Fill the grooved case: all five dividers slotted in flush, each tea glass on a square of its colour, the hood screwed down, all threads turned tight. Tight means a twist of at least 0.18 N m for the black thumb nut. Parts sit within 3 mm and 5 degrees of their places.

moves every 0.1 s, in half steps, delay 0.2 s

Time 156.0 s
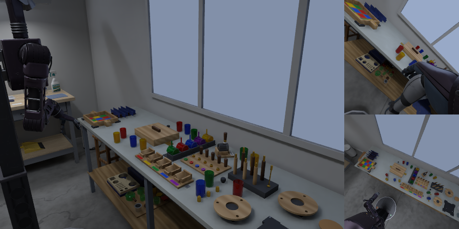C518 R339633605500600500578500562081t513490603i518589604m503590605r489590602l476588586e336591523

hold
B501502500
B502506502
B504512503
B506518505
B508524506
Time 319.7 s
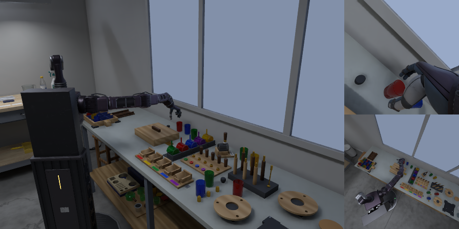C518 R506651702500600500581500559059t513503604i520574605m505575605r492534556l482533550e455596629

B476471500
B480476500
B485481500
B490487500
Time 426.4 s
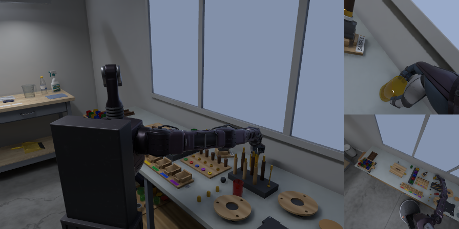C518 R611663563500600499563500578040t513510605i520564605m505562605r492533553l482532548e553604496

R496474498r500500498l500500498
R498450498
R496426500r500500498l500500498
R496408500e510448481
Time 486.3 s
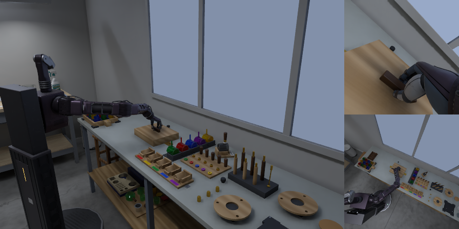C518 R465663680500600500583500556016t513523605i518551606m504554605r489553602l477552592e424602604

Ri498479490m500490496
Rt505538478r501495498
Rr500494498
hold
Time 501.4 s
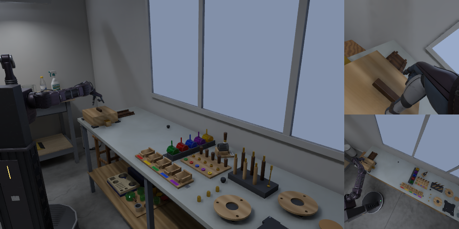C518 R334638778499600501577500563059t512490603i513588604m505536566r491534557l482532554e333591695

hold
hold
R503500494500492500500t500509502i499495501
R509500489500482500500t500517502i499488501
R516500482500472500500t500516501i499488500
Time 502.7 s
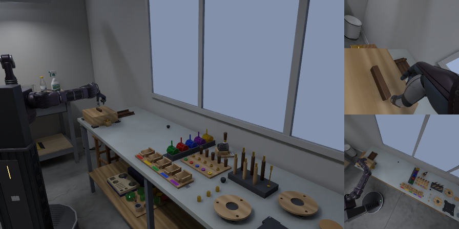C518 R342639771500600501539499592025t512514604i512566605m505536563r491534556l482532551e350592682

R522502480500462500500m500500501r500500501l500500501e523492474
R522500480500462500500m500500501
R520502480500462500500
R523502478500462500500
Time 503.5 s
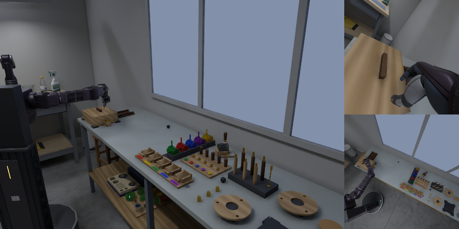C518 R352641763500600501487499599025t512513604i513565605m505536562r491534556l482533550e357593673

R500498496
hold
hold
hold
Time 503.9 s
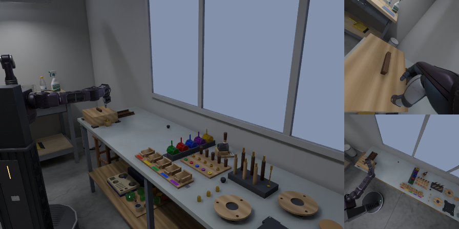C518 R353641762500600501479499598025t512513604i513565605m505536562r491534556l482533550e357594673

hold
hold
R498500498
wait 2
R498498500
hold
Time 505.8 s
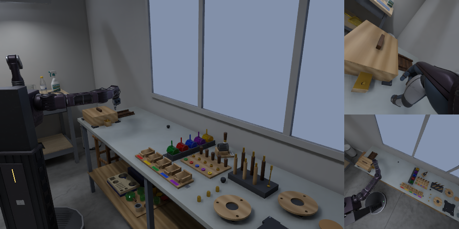C518 R380641745500600500485499599025t512513604i513565605m505536562r491534556l482533550e376594657

B469454477
B466451475
B464449474
B462446472
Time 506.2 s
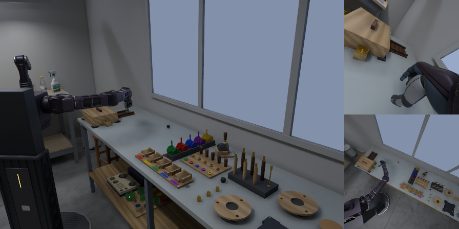C518 R413641720500600500493500600025t512513604i513565605m505536562r491534556l482533550e404594631

B462445472
B461443471
B459442470
B458441470
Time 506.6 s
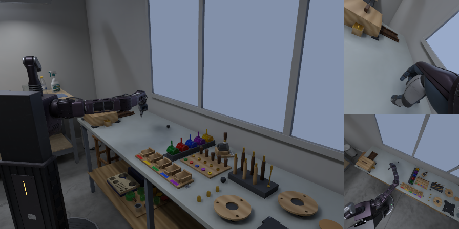C518 R446641690500600500501500600025t512513604i513565605m505536562r491534556l482533550e430594602

B458441470
B458440469
B458440469
B459441470
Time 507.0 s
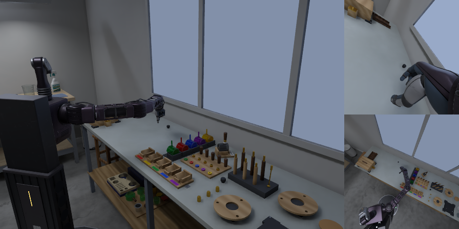C518 R480641653500600500511500599025t512513604i513565605m505536562r491534556l482533550e455594567

B459442470
B461443471
B461444471
B462446472
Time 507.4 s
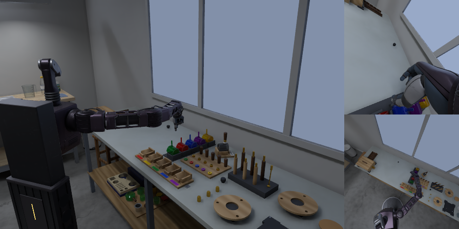C518 R509641615500600501520499598025t512513604i513565605m505536562r491534556l482533550e477594532

B464449474
B467452475
B469455477
B471458478
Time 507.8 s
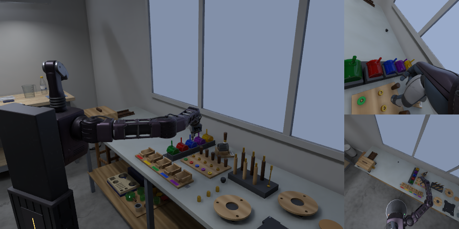C518 R532641579500600501528499596025t512513604i513565605m505536562r491534556l482533550e493594499

B473460480
B476464482
B479469484
B481473486
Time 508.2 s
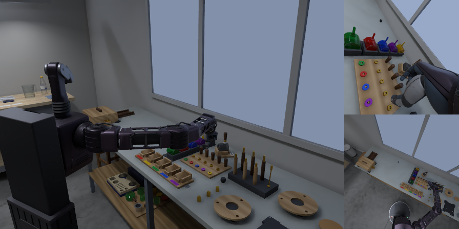C518 R546641553500600501533499594025t512513604i513565605m505536562r491534556l482533550e501594478

B484477489
B488481491
B491487493
B494491495
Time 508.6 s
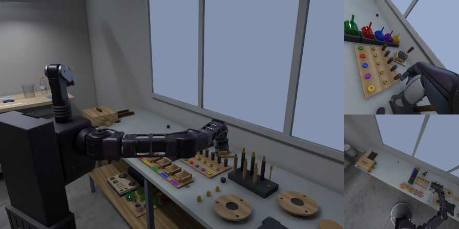C518 R555641533500600501537499593025t512513604i513565605m505536562r491534556l482533550e509594457

hold
hold
hold
hold
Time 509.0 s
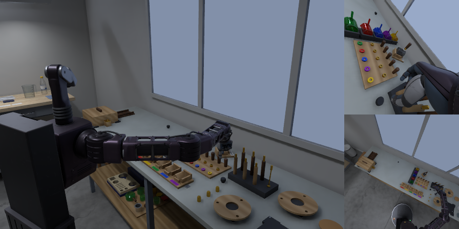C518 R557641529500600501538499593025t512513604i513565605m505536562r491534556l482533550e510594453

hold
R498510496
R499528494
R501552488500502500500
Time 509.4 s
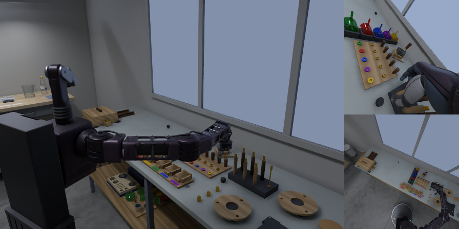C518 R557642529500600501538499593025t512513604i513565605m505536562r491534556l482533550e510594454

R502574484
R504586482500502500500
R502584484
R502564486498502500500
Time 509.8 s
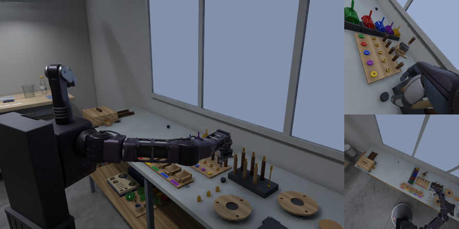C518 R558656526500600501539500592025t512513604i513565605m505536562r491534556l482533550e510600453

R499542490
R498518496
hold
hold
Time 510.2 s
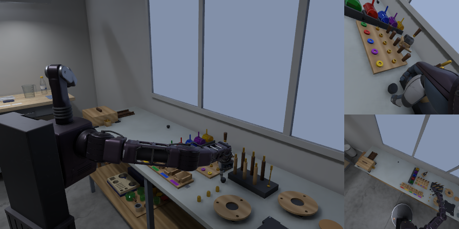C518 R559665524500600500540501592025t512513604i513565605m505536562r491534556l482533550e509604454

hold
R496498500
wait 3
R500506504
R503514508500502498500
R503522510
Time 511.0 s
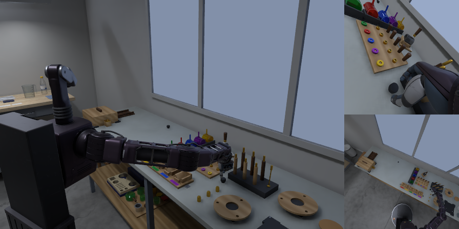C518 R559666524500600500540500592025t512513604i513565605m505536562r491534556l482533550e509605454

R501526508
R498524502
R498520500
hold
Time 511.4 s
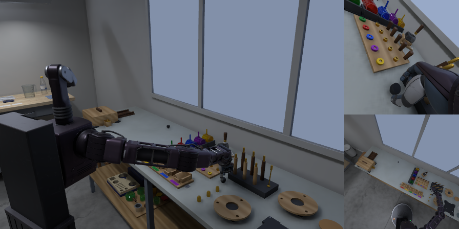C518 R560671526500600500540500592025t512513604i513565605m505536562r491534556l482533550e508608458

R496504500
hold
hold
hold
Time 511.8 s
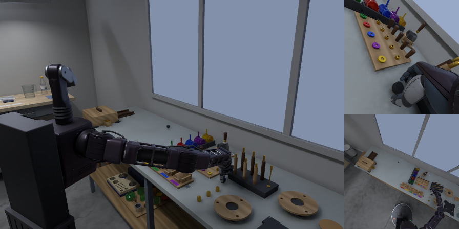C518 R560673526500600500540500591025t512513604i513565605m505536562r491534556l482533550e508609458

R498498500t500505500i500495500
hold
Rt500505500
Rt500504500i500496500
Rt500504500i500496500
Ri500496500
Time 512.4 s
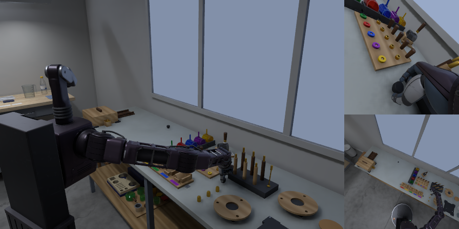C518 R560673526500600500540500591018t513518604i513561605m505536562r491534556l482533550e508609458

Rt500504500i500496500
Rt500499500i499500500
Rt500505499i500495499m500500499r500500499l500500499
Rt501511497i502489497m500500497r500500497l501500498
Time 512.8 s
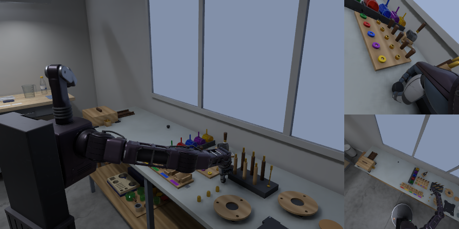C518 R560673526500600500540500591014t513521605i513558605m505536562r491534556l482533550e508609458

Rt501515496i502486496
Rm500500497l501500498
Rt501514496i501486496m500500497r500500498l501500498
Ri502486496r500500498
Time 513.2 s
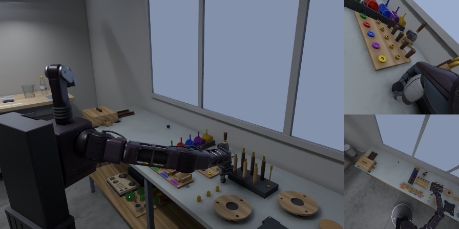C518 R560673526500600500540500591012t513522604i513556605m505537559r491534553l482533548e508609458

Rm500500497r500500498l500500498
Rr500500498l500500498
hold
R498490500m500500498r500500498l500500498
R498476500
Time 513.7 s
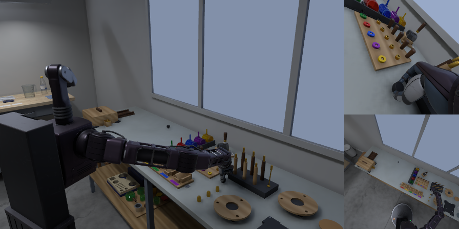C518 R560673526500600500540500591011t513522604i513556605m505537556r492534550l482533546e508609458

R496452500e508472487
R496428500m500501498r500501499l500501499e510460483
R496414500e508456481
R496408502
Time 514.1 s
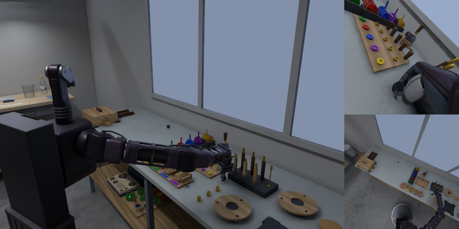C518 R560667526501600500540500592012t513522604i513556605m505537554r492533549l482533544e509604456

R493408507500504500500
R490406517502510500500r500501499l500501499
R484414532502520500500
R477432546500528500500
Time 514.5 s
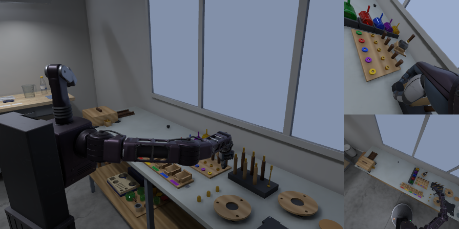C518 R559648527501600500542500591012t513522604i513556605m505538552r492534548l482534543e510596453

R471454557500534500500
R471474561500536500500
R471490559500536500500
R471498559500536500500e490486555
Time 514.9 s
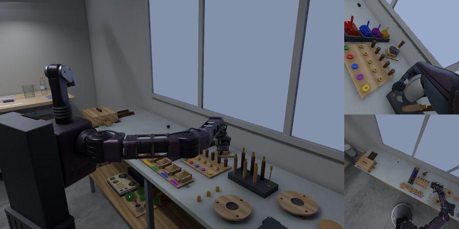C518 R555636536501600500560499580012t513522604i513556605m505538552r492535547l481535543e510591459

R474502551500532500500
R480500538502524500500
R485498522502516500500
R493498509
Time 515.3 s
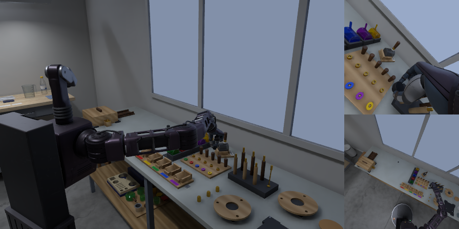C518 R550636548500600500577500564012t513522604i513556605m505538552r492535547l481535543e508589470

hold
hold
hold
B501501501
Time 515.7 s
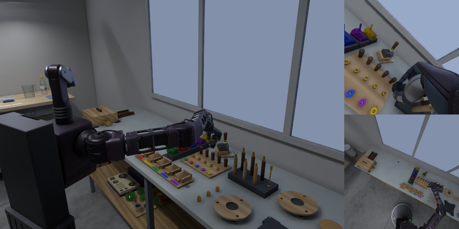C518 R549636550500600501580499560012t513522604i513556605m505538552r492535547l481535543e508589471

B503505503
B507511507
B511518511
B515524514
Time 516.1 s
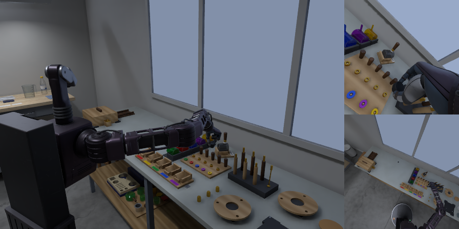C518 R548636553500600501579499561012t513522604i513556605m505538552r492535547l481535543e506589475

B518529517
B521533520
B523538523
B525543526
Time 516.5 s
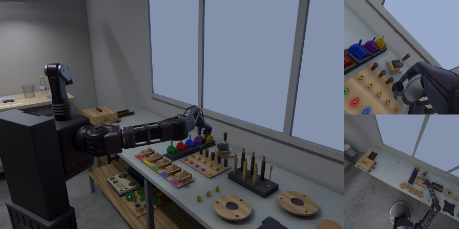C518 R536636575500600501576499565012t513522604i513556605m505538552r492535547l481535543e499589494

B528547529
B531551531
B532554532
B534557534
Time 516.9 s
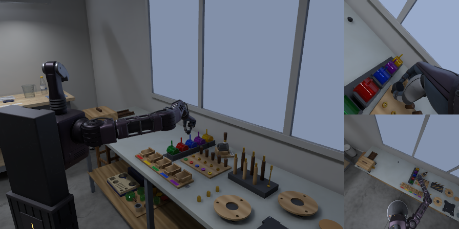C518 R514636608500600501570499571012t513522604i513556605m505538552r492535547l481535543e484589524

B535559536
B536561537
B536561537
B537562537
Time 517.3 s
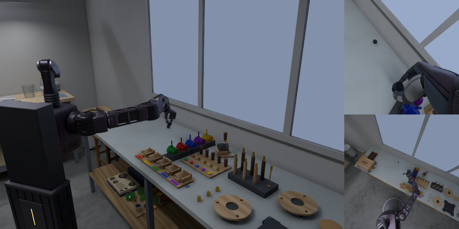C518 R483636647500600501562499579012t513522604i513556605m505538552r492535547l481535543e462589560

B536561537
B536561537
B535560536
B534557534
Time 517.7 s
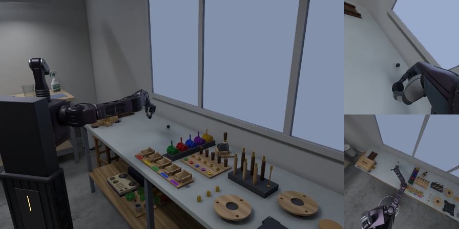C518 R446636684500600501552499585012t513522604i513556605m505538552r492535547l481535543e435589596

B533554533
B531552532
B529549529
B527544526
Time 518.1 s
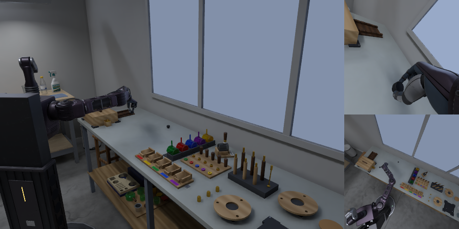C518 R413636710500600501545499590012t513522604i513556605m505538552r492535547l481535543e414589618

B524539524
B521535522
B518530519
B515524515
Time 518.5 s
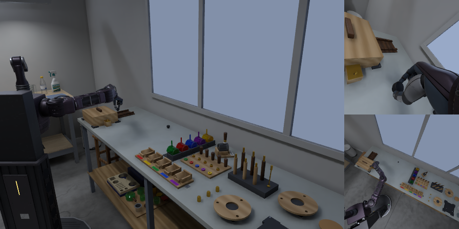C518 R383636731500600501537499593012t513522604i513556605m505538552r492535547l481535543e390589640

B512519511
B508513507
B505507504
hold
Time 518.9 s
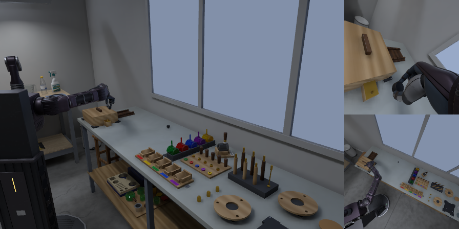C518 R365636741500600501533499594012t513522604i513556605m505538552r492535547l481535543e374589652

hold
hold
hold
hold
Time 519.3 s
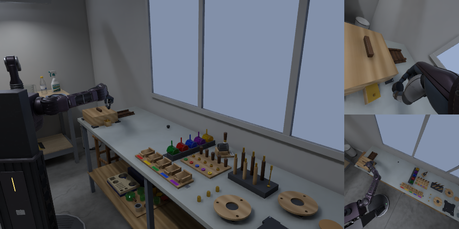C518 R365636742500600501533499594012t513522604i513556605m505538552r492535547l481535543e373589653

R492508499
R488520499
R480540500500498500500
R474556501
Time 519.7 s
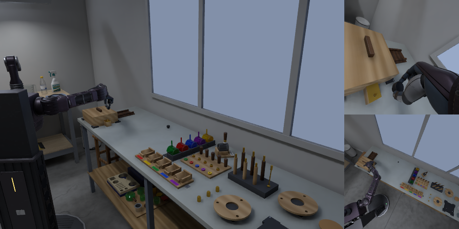C518 R364637742500600501533499594012t513522604i513556605m505538552r492535547l481535543e373589653

R476560499498498500500
R486554498
R494540497
R496528498
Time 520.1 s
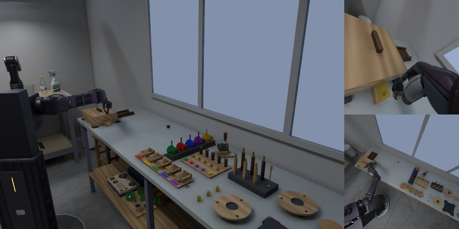C518 R359649742500600500532501595012t513522604i513556605m505538552r492535547l481535543e371595655

hold
R498502498
hold
hold
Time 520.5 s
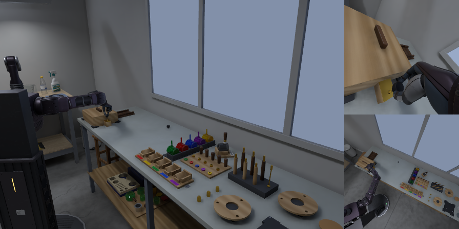C518 R359653742500600500532500595012t513522604i513556605m505538552r492535547l481535543e370597656

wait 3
R500506498
R500512500
R500516500
R498516498
R498510498
